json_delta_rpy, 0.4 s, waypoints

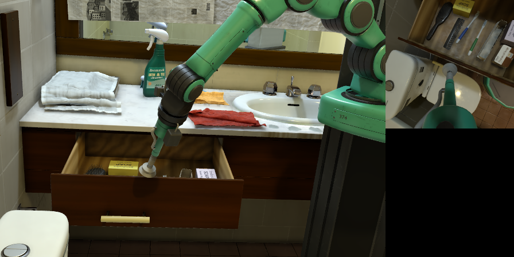R 486 -375 163, -4 -40 -92, -93 34 -11, 40. Camera 1223 302 632, -76 -56 -33, -61 79 7

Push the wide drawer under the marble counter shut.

{"arm": {"position": {"x": 12.1, "y": 17.0, "z": -58.0}, "rotation": {"roll": -1.2, "pitch": 1.3, "yaw": -0.2}}}
